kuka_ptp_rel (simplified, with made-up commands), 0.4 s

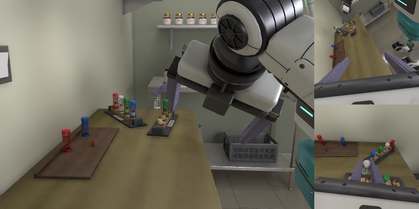R joints 73 61 -49 116 -129 80 48, 601 -314 998, 83 -3 -56, -4 -100 0, 24. L joints 70 78 -31 105 -46 90 -64, 387 258 1059, 17 -77 -62, -93 8 -35, 128. Torso joints 216. Base. Camera 380 747 1196, 20 -95 -22, -98 -20 0

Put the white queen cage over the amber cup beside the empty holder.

R: PTP_REL {A1 -3.30, A2 5.52, A3 1.04, A4 3.27, A5 1.04, A6 -2.87, A7 0.86}
R: GRIP(14.7)
L: PTP_REL {A1 -0.04, A2 0.04, A3 0.00, A4 0.00, A5 0.03, A6 -0.02, A7 -0.05}
